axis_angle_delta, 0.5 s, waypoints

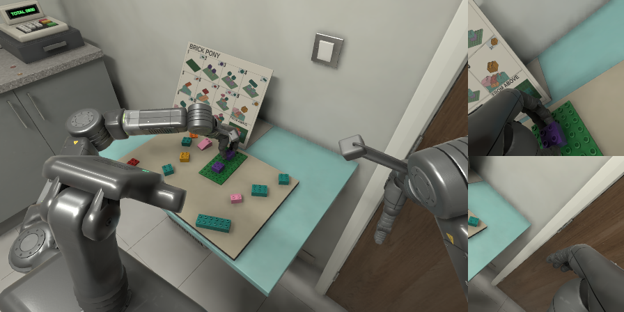R 421 -318 295, 0 0 -100, 100 0 0, 96, tips 15 -12 123, 21 106 124, 4 106 125, -13 107 122, -28 104 102. L 620 141 52, 0 0 -100, -100 6 0, 26, tips 15 -24 124, 24 -65 125, 7 -65 125, -10 -42 57, -22 -41 51. Base. Camera 58 -241 681, 61 39 -69, 53 -85 -1

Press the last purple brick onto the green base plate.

right position: 0.0 0.0 0.0; rotation: -0.70 -0.71 -0.13 0.1
left position: 0.2 -0.2 -0.5; rotation: 0.31 0.19 0.93 1.6; gripper: 1.1; thumb: 0.3 -2.7 -0.9; index: -0.2 1.5 -0.5; middle: -0.1 1.3 -0.5; ring: -0.1 -0.1 -0.1; little: 0.0 0.0 0.0
base: 0.0 0.0 0.0
